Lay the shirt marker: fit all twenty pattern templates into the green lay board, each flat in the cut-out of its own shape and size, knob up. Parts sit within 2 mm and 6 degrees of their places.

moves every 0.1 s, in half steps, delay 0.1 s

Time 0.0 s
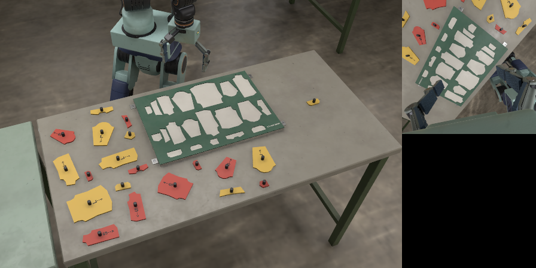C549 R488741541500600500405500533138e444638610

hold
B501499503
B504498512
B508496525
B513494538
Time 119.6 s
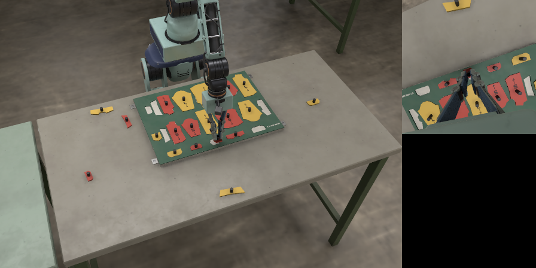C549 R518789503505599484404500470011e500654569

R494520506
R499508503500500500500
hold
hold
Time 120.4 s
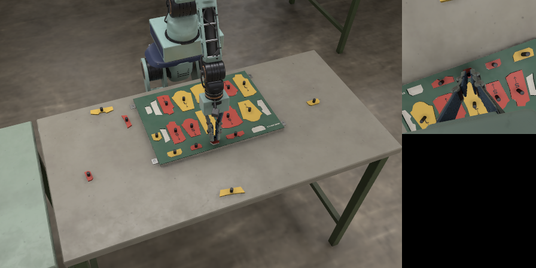C549 R517794504505599485404500471011e500655567

R500508500
R500510500
hold
hold
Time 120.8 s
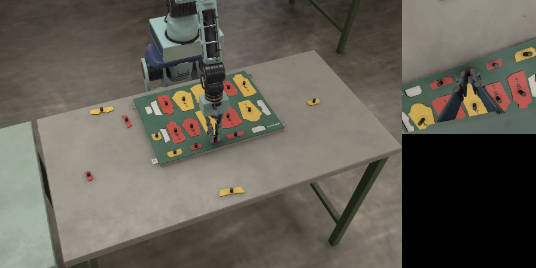C549 R517796504505599484404500471011e500656566

R501500502
R500496500
hold
hold
hold
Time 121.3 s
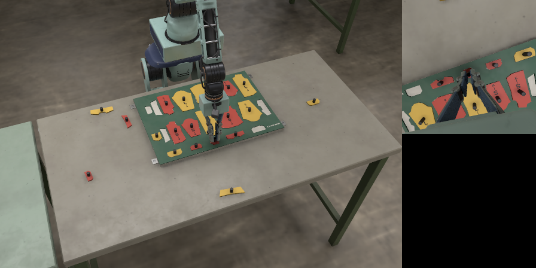C549 R517795504505599484404500471011e500656566

R502504499
R500506500
R500506500
hold
hold
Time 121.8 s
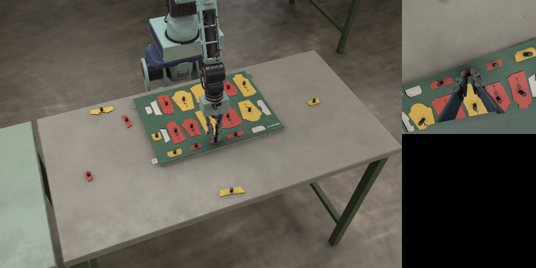C549 R517796504505599484404500470011e500656566

R500500500
hold
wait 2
R500500500500500500510
R500500500500500500509
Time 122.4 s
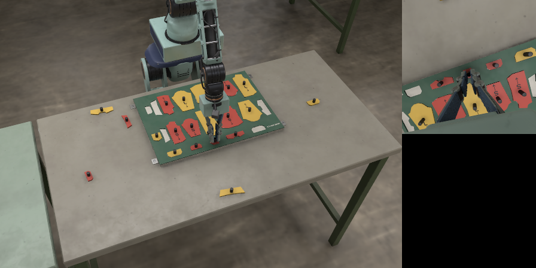C549 R517796504505599484404500471011e500656566

hold
hold
R500494500
R500480500
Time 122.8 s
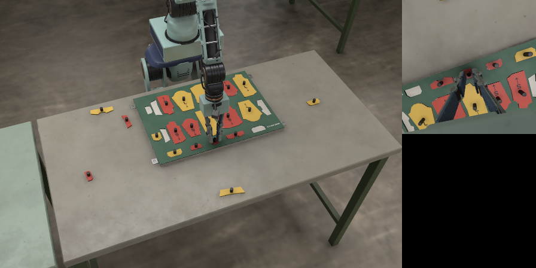C549 R517795504505599484404500471020e500656566

R503468484500504500500
R513468447503512501500
R523478414503522501510
R526490393503528501500
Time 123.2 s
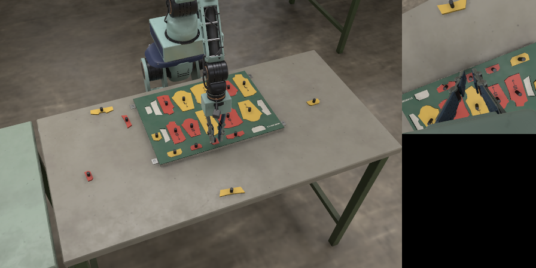C549 R518789497503599485403500477020e501655566

R529496388502530499500
R530500386502532499500
R531502388502530499500
R533502393502528499500
